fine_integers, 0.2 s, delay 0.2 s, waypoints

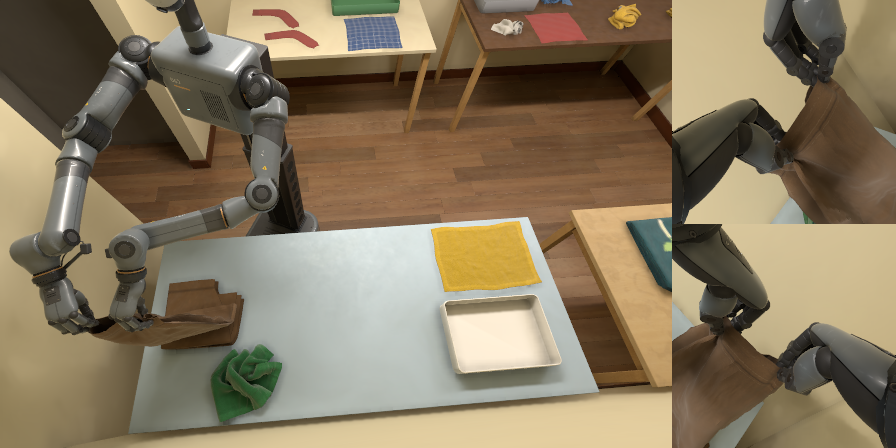R 805 29 470, 20 20 -96, 69 67 28, 0, tips 16 45 121, 24 54 124, 6 54 123, -13 50 121. L 754 134 447, 19 20 -96, -97 -13 -22, 1, tips 14 -35 124, 24 -51 125, 6 -54 127, -13 -48 121. Base. Camera 720 690 1329, -43 -18 -88, -37 93 0
80468,2899,46973,11737,27734,3998,0,1620,4545,12053,2410,5374,12384,560,5388,12333,-1283,5001,12094,75409,13402,44681,-21694,18692,-256,114,1421,-3507,12367,2381,-5096,12502,560,-5446,12682,-1267,-4834,12140,0,0,0

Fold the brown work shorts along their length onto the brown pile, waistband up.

80201,2841,47340,11732,27726,4018,0,2134,6752,10894,2230,3684,11601,560,4820,12044,-1307,5064,12087,75139,13332,45035,-21678,18687,-265,0,2121,-7080,10666,2184,-2936,11414,560,-4009,11917,-1309,-4787,12122,-1,0,2
